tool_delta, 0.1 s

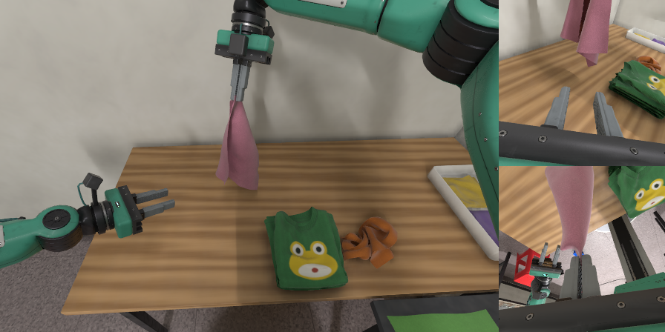R -26 270 479, -17 89 -43, 93 0 -37, 3. L -205 478 348, 77 30 56, 59 -1 -81, 32. Base. Head -3 46. Camera 1432, 0 72 69, 100 0 0

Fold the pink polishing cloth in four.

R500500500500500500499 L502512509510507498503 B500500500 E500500
